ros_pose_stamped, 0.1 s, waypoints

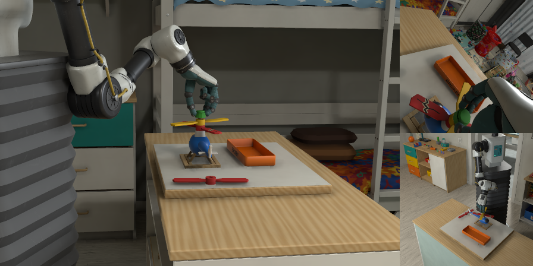R 465 -320 173, 0 0 -100, 76 -64 0, 22, tips 16 27 124, 24 64 125, 6 65 125, -10 40 58, -21 40 53. Base. Camera -952 -856 419, 92 35 -20, 36 -93 2
pose: {position: {x: 0.4650, y: -0.3198, z: 0.1729}, orientation: {x: -0.907, y: -0.421, z: 0.002, w: 0.000}}
gripper: {position: 0.0220}
thumb: {thumb_x: 0.0162, thumb_y: 0.0272, thumb_z: 0.1239}
index: {index_x: 0.0243, index_y: 0.0639, index_z: 0.1252}
middle: {middle_x: 0.0064, middle_y: 0.0646, middle_z: 0.1254}
ring: {ring_x: -0.0097, ring_y: 0.0403, ring_z: 0.0580}
little: {little_x: -0.0213, little_y: 0.0401, little_z: 0.0526}
base: {forward: 0.0000, left: 0.0000, turn_left: 0.000}

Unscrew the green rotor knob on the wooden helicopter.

pose: {position: {x: 0.4648, y: -0.3193, z: 0.1724}, orientation: {x: -0.843, y: -0.538, z: 0.001, w: 0.001}}
gripper: {position: 0.0071}
thumb: {thumb_x: 0.0153, thumb_y: 0.0384, thumb_z: 0.1213}
index: {index_x: 0.0230, index_y: 0.0562, index_z: 0.1230}
middle: {middle_x: 0.0060, middle_y: 0.0578, middle_z: 0.1230}
ring: {ring_x: -0.0098, ring_y: 0.0404, ring_z: 0.0578}
little: {little_x: -0.0211, little_y: 0.0408, little_z: 0.0516}
base: {forward: 0.0001, left: 0.0000, turn_left: 0.000}
